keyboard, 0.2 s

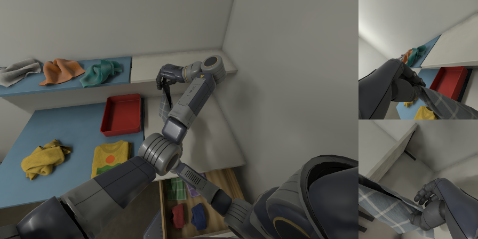R -34 566 442, -51 0 86, 86 0 51, 28, tips 15 26 124, 21 69 125, 4 68 125, -13 69 122, -28 71 109. L -66 373 476, -47 87 13, 75 47 -47, 0, tips 14 -46 123, 23 -52 126, 3 -52 128, -13 -47 122, -27 -49 110. Base. Head -10 52. Camera 1491, 0 79 61, 100 0 0

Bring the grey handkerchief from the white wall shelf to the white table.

R> x8 thumb 0 4 0 index 0 -5 0 middle 0 -5 0 ring 0 -4 0 little 0 -4 0
